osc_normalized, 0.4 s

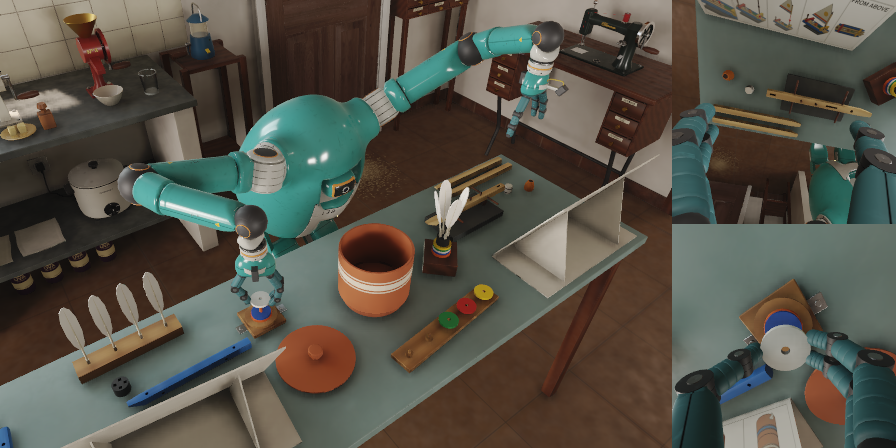R 316 -446 79, 0 -1 -100, 63 78 -1, 40, tips 0 -28 145, 12 29 146, -12 28 146. L 504 352 318, -1 0 -100, 0 -100 0, 126, tips 0 75 145, 12 -74 147, -12 -74 147. Base. Camera 1031 -908 1007, -54 54 -64, 71 71 0

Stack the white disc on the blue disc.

[-0.011, -0.006, -0.022, 0.005, -0.006, 0.000, 0.60, 0.000, 0.000, 0.000, 0.000, 0.000, 0.000, 0.000, 0.000, 0.000, 0.000, 0.000, 0.000, 0.000, 0.000, 0.000, -1.00, 0.000, 0.000, 0.000, 0.000, 0.000, 0.000, 0.000, 0.000, 0.000, 0.000, 0.000, 0.000]
